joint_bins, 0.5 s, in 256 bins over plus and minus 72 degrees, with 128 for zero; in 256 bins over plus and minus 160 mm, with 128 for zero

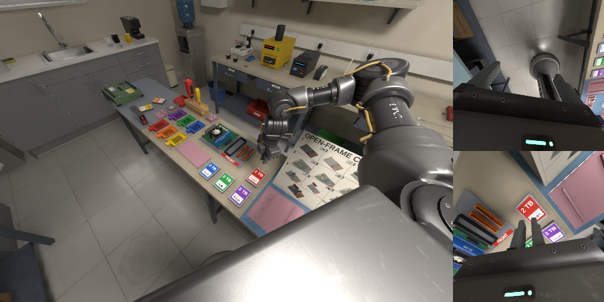R joints 96 51 -116 117 -70 -6 68, 438 -353 142, 0 0 -100, -100 9 0, 13. L joints -30 139 34 102 -73 39 136, 479 412 439, 0 0 -100, 0 -100 0, 110. Torso joints 871. Base. Camera 121 -33 703, 59 -25 -77, -39 -92 0

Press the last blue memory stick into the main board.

128 128 128 127 128 128 128 29 128 128 128 128 128 128 128 255 128 24 142 99
